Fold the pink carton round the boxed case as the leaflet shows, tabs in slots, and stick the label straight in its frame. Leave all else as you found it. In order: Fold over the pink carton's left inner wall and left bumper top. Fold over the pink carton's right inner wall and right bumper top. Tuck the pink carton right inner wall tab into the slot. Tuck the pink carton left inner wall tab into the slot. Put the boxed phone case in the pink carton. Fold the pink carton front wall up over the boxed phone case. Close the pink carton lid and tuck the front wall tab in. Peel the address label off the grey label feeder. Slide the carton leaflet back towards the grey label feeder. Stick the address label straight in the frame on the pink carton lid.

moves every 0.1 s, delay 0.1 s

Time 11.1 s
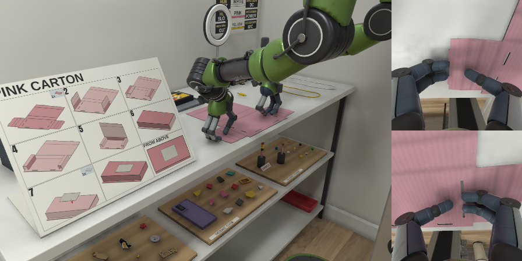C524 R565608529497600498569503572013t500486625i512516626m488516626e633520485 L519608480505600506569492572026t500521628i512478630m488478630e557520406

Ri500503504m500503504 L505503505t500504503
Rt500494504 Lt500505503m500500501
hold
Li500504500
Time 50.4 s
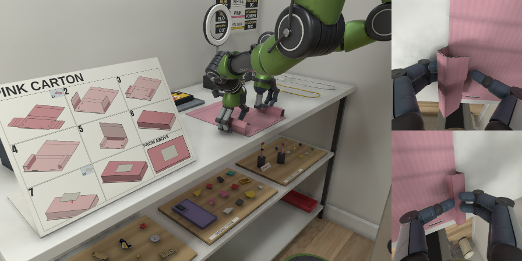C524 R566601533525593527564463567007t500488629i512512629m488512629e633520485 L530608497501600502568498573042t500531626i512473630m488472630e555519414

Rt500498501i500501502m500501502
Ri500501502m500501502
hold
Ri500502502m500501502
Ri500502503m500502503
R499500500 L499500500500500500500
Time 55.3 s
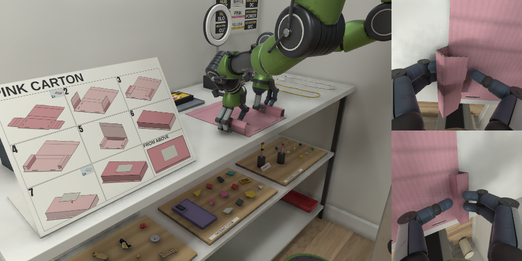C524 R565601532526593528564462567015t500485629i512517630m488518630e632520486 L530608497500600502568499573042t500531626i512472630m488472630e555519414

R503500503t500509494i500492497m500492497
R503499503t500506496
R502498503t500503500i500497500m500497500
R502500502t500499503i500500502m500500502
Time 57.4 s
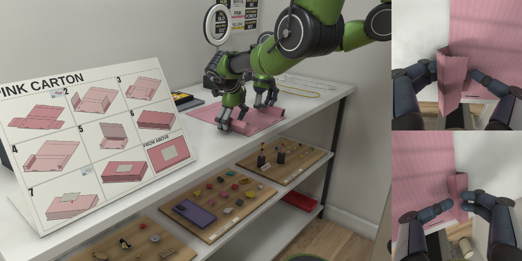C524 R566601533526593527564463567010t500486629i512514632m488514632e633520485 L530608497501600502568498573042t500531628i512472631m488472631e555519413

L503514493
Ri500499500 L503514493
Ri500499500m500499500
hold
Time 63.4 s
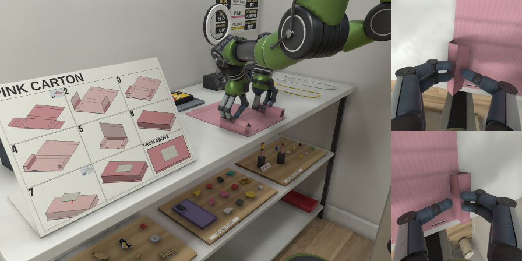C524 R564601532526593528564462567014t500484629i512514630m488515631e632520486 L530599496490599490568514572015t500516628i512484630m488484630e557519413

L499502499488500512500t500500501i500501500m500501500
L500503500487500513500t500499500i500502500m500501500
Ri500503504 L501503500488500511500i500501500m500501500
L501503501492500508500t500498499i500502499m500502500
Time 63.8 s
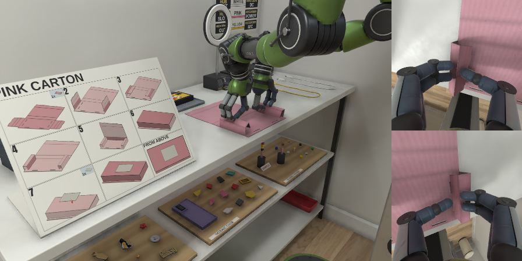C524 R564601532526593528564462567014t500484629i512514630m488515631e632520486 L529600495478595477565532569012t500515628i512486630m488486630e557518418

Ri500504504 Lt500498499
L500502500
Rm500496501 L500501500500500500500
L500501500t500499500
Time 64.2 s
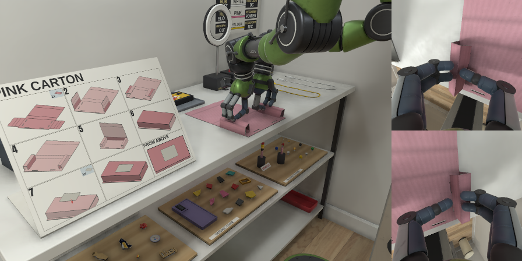C524 R564601532526593528564462567014t500484629i512515630m488516631e632520486 L529600495473592472563539567009t500513628i512487629m488487630e557518420

Li500501500
hold
Lt500499500i500502500m500502500
hold
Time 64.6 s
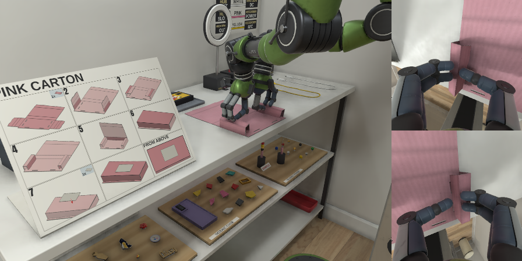C524 R564601532526593528564462567014t500484629i512515630m488516631e632520486 L529600495473592472563539567009t500513628i512487629m488487630e557518420

Ri500505504
Lt500499500
hold
L500502500
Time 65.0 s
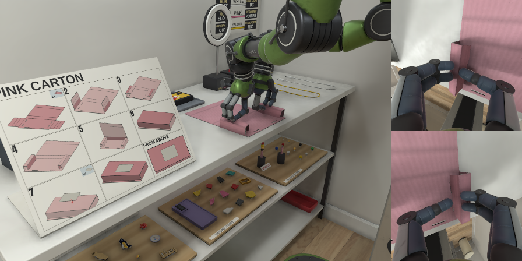C524 R564601532526593528564462567014t500484629i512515630m488516631e632520486 L529600495473592472563539567008t500512628i512488630m488488630e557518420

L500503500i500501500m500501500
L500504500t500500501
L500506500
L500506500i500500501m500500501
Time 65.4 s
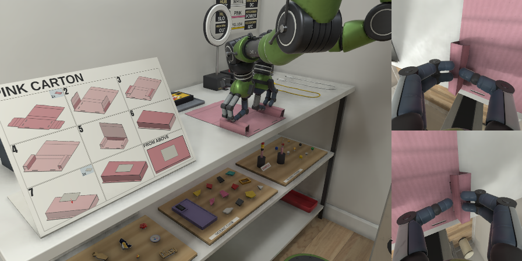C524 R564601532526593528564462567014t500484629i512515630m488516631e632520486 L529601495473592472563539567008t500513629i512488629m488488630e557518420

hold
Ri500505504
Rm500495500 Lt500501500
hold
Li500500501
Ri500506504
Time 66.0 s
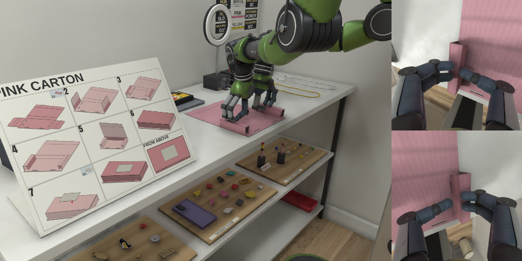C524 R564601532526593528564462567014t500484629i512515630m488516631e632520486 L530601495473592472563539567010t500514629i512487629m488487629e557518420

L501506501m500500501
L502507502t500502500i500499501m500499501
L503507503i500498501m500499501
Ri500505504 L503507503i500499502m500499502
L502507502t500501500i500499502
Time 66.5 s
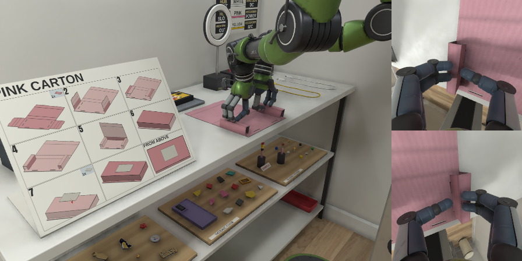C524 R564601532526593528564462567014t500484629i512516631m488516630e632520486 L530601496473592472563539567014t500515629i512485629m488484629e557518421

hold
Ri500504504 Li500501502
Lm500502502
Lm500503502
Li500503502
R501504500t500492500i500513504m500503501 L499504499t500509501i500493503m500494503
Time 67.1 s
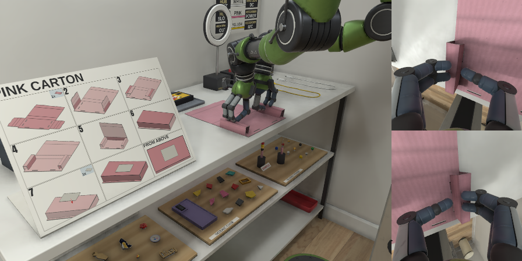C524 R564601532525593528564462567014t500484629i512516631m488516631e632520486 L531601497473592472563539567016t500516629i512483630m488483630e557517422

R502499500t500485500i500520503m500510501 L499497499t500518501i500484503m500484503
R502491501i500523502m500513501 L499488499t500524512i500468514m500469514
R502480502499501501500i500518499m500516500 L499475499500501500500t500522514i500463515m500463515
R503468507498502503500i500501498m500509500 L499467500500505500500t500527512i500475510m500475510
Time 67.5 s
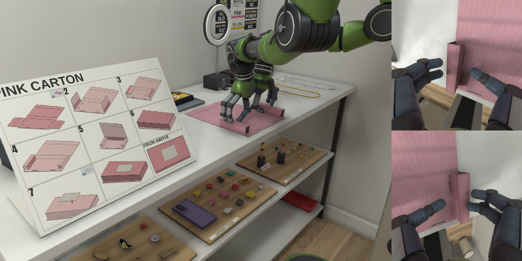C524 R564599533526593527564463567045t500470629i512537633m488527631e633520485 L530599497473592472564539567068t500540640i512454643m488455643e557518420

R508461516495504506500i500494497m500503499 L497469502500510500500t500523506i500486503m500486503
R512456527492506509500i500492498 L494475505499516500500i500492501m500492501
R514453537489508512500i500495499 L491481507499520499500
R515453543488508514500 L489483509498523499500i500498500
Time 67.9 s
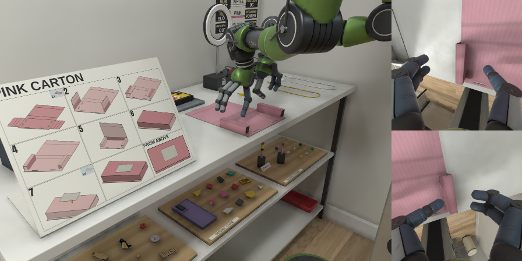C524 R567586539518597518571475566044t500469629i512531630m488531630e634520485 L529589498470592476573539556107t500562646i512438646m488439646e557518420

R516452545488509515500 L489485509498524499500
R516456541489508514500 L489485509498524500500
R514464532491507511500 L489485508499524500500
R510475522494504507500 L489485508499524500500
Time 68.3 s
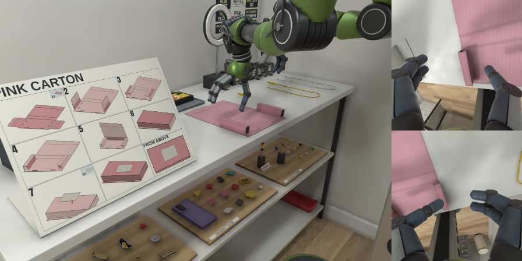C524 R571572553503600503579495561044t500469629i512530630m488530630e631520489 L525585502465592483586539534108t500563646i512438646m488438646e555517423

R506485512496502504500 L489485508499524499500
R503492505 L489485508498524499500
L488485508498524499500
L488485508498524500500
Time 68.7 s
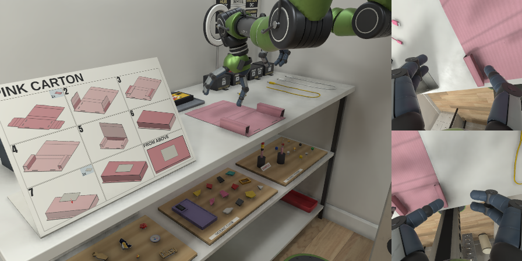C524 R573568556500600500580500560044t500469629i512530630m488530630e630520492 L521580504462592491591539512108t500563646i512438646m488438646e554516425

L489486507498524500500
L489485508499524499500
L489485508499524499500
L488485508499524500500
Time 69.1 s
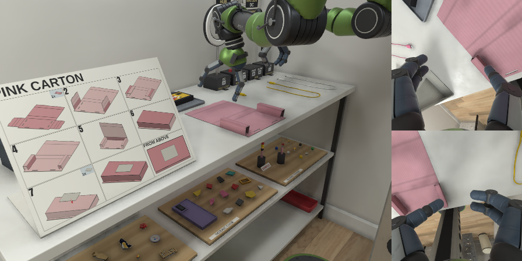C524 R573568556500600500580500560044t500469629i512530630m488530630e630520492 L517575508462592501591538483108t500563646i512438646m488438646e552515429

L488486507500523501500
L488486507502523503500
L489486507505523504500
L490486506506523505500
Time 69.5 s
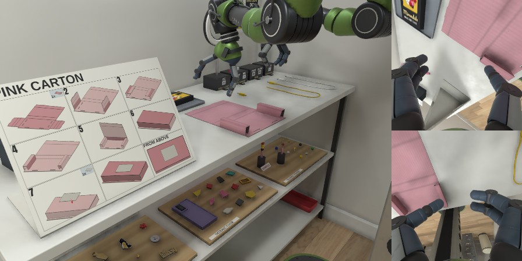C524 R573568556500600500580500560044t500469629i512530630m488530630e630520492 L513571511462591513582540460108t500563646i512438646m488438646e551515430

L490486506507522505500
L490486506506522505500
L489486507505523506500
L488486507504523507500
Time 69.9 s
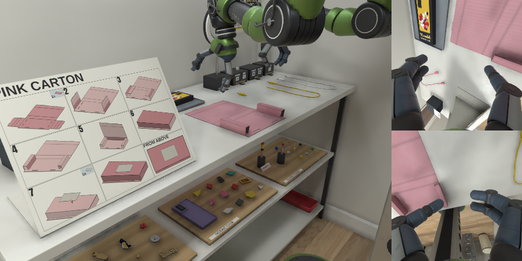C524 R573568556500600500580500560044t500469629i512530630m488530630e630520492 L509566514462588529568548444108t500563646i512438646m488438646e551515428

L488486507503523507500
L489487507502521506500
L491489505501517505500
L494491504501512504500
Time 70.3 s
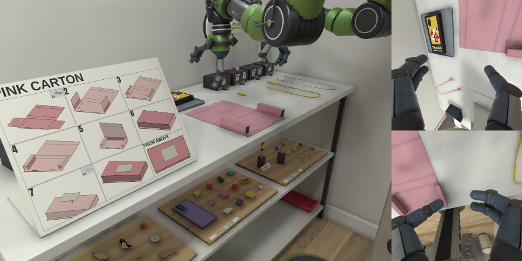C524 R573568556500600500580500560044t500469629i512530630m488530630e630520492 L506562517465584541549554431108t500563646i512438646m488438646e551515427

L497495502500507502500
L499497500500504501500
hold
hold
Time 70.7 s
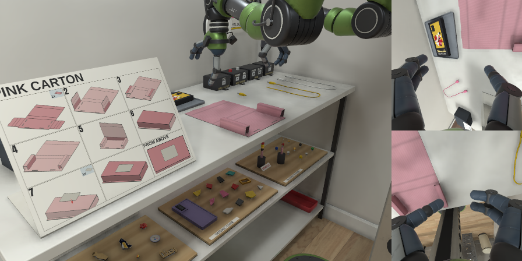C524 R573568556500600500580500560044t500469629i512530630m488530630e630520492 L505561518466584543543555428108t500563646i512438646m488438646e551515428

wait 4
R501498498 L501499498
hold
hold
hold
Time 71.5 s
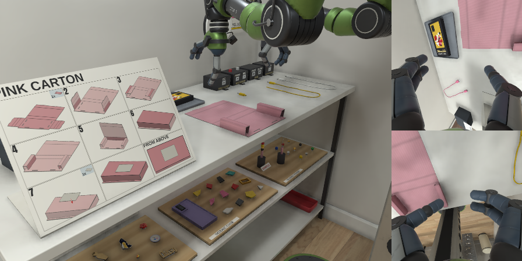C524 R573568556500600500580500560044t500469629i512530630m488530630e630520492 L505560517466584543543555428108t500563646i512438646m488438646e551515427

R501499499 L499497501499503501500
R501498499 L498495503498507503500
R501497499 L496492506497513506500
R501496499501501500500 L494489508496518508500
R501495499501501501500 L493487510495520509500
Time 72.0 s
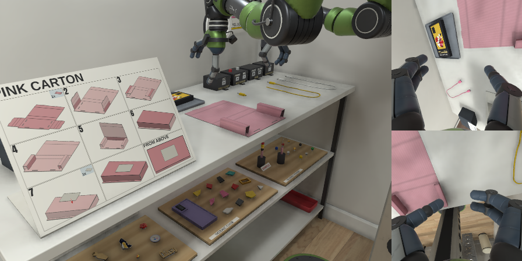C524 R573567556500600500580500560044t500469629i512530630m488530630e630520492 L504559519466583544534554423108t500563646i512438646m488438646e550515429

R501494499 L492486511494521510500
R501493499501500501500 L492486511492521510500
R500492499501500501500 L492487511491521510500
R500491499502500501500 L492486512490520509500
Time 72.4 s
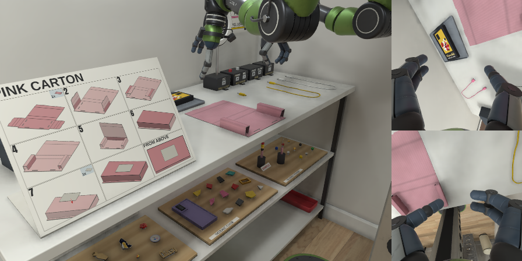C524 R573565556499600501581500559044t500469629i512530630m488530630e630520491 L501555523468583546509550414108t500563646i512438646m488438646e549513434

R501490499502500502500 L493487511489520509500
R501489499 L493486511488520509500
R501488499502500502500 L493487510487520508500
R501487499502500502500 L493487511486519507500
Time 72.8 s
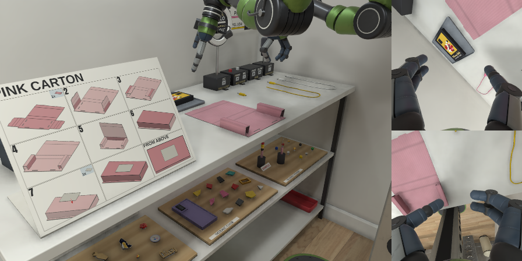C524 R573563556497600503581501559044t500469629i512530630m488530630e631520491 L499551526470585543487541410108t500563646i512438646m488438646e548511438

R501487499502500502500 L493487511486518506500
R501486499502500502500 L493488511485518504500
R501487499502500502500 L493488511484518503500
R501486499502500502500 L492488511484518501500
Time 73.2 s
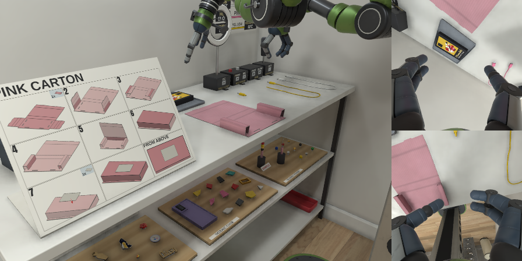C524 R574558557495600505581501559044t500469629i512530630m488530630e631520490 L496547530473590533463522410108t500563646i512438646m488438646e546505448

R501486499502500502500 L492489511484518500500
R501486499502500502500 L491489511486520500500
R501486499502500502500 L491489512489521501500
R501486499502500502500 L490488513491522501500
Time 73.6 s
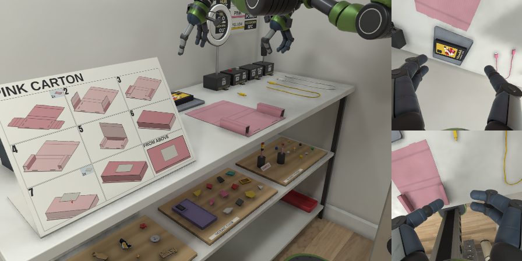C524 R574554557493599507581502559044t500469629i512530630m488530630e632520489 L494544534479595522444507417108t500563646i512438646m488438646e543500456

R501486499502500502500 L490488513493523502500
R501486498502500502500 L490487513494523502500
R501486499502500502500 L490488513494524502500
R501486499502500502500 L490488514494524503500
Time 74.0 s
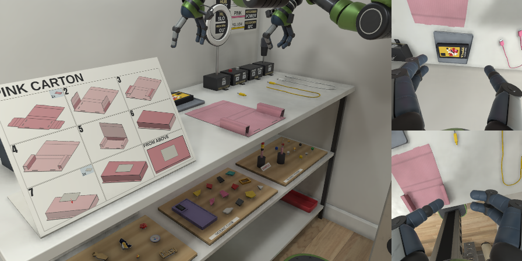C524 R574550557490599509580503559044t500469629i512530630m488530630e632520489 L490540539483597519425499434108t500563646i512438646m488438646e542496459

R501486499502500502500 L490488514494524503500
R501486499502500502500 L490488514494524503500
R501487499502500502500 L490487514494524502500
R501486499502500502500 L490488513494524502500
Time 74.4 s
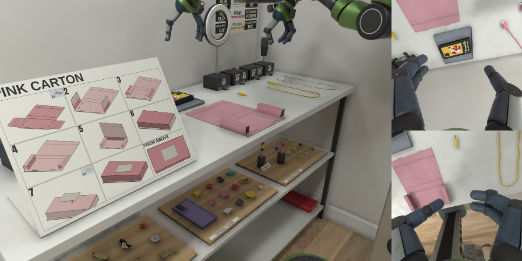C524 R574545557488599511580503559044t500469629i512530630m488530630e632520489 L487537544485598516410493457108t500563646i512438646m488438646e540494462

R501486499502500502500 L490488513495524502500
R501486498502500502500 L489489513495524502500
R501486498502500502500 L489490512496524501500
R501487498502500502500 L489491511496524501500
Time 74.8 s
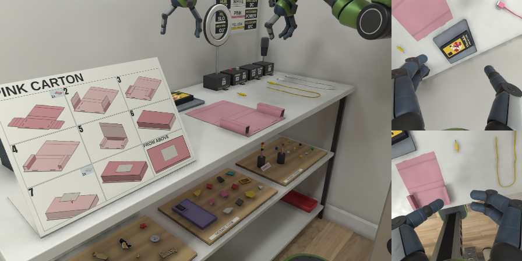C524 R574541557486598513580504559044t500469629i512530630m488530630e632520488 L484533549487598513402489484108t500563646i512438646m488438646e538491464

R501487499502500502500 L489490511497524501500
R501488499502500501500 L489490511496524500500
R501488499502500501500 L489491511496524500500
R501489499502500501500 L489491511496524500500
